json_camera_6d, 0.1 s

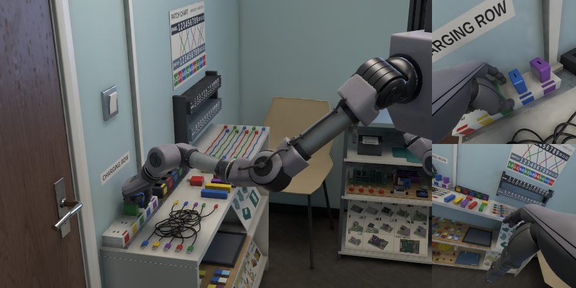R 456 -36 1936, -35 92 17, -84 -39 37, 96, tips 15 -12 123, 26 105 124, 5 106 125, -16 106 122, -40 102 103. L -235 189 1628, 5 85 52, 97 9 -25, 15, tips 20 -35 125, 25 -96 126, 5 -34 75, -11 -33 67, -26 -32 61. Base. Camera 785, -3 -94 -34
{"right": {"position": [0.456, -0.036, 1.936], "rotation": [-0.412, 0.012, -0.911, -0.840, -0.392, 0.375], "gripper": 0.096, "thumb": [0.015, -0.012, 0.123], "index": [0.026, 0.105, 0.124], "middle": [0.005, 0.106, 0.125], "ring": [-0.016, 0.106, 0.122], "little": [-0.040, 0.102, 0.103]}, "left": {"position": [-0.235, 0.189, 1.628], "rotation": [0.256, -0.514, 0.819, 0.965, 0.088, -0.246], "gripper": 0.015, "thumb": [0.020, -0.035, 0.125], "index": [0.025, -0.096, 0.126], "middle": [0.005, -0.034, 0.075], "ring": [-0.011, -0.033, 0.067], "little": [-0.026, -0.032, 0.061]}, "base": [0.000, 0.000, 0.000]}

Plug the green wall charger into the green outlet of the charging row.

{"right": {"position": [0.458, -0.036, 1.936], "rotation": [-0.413, 0.012, -0.911, -0.841, -0.391, 0.375], "gripper": 0.096, "thumb": [0.015, -0.012, 0.123], "index": [0.026, 0.105, 0.124], "middle": [0.005, 0.106, 0.125], "ring": [-0.016, 0.106, 0.122], "little": [-0.040, 0.102, 0.103]}, "left": {"position": [-0.230, 0.195, 1.629], "rotation": [0.248, -0.523, 0.815, 0.965, 0.061, -0.255], "gripper": 0.017, "thumb": [0.020, -0.035, 0.125], "index": [0.025, -0.095, 0.126], "middle": [0.005, -0.039, 0.085], "ring": [-0.010, -0.033, 0.068], "little": [-0.026, -0.032, 0.062]}, "base": [0.000, 0.000, 0.000]}
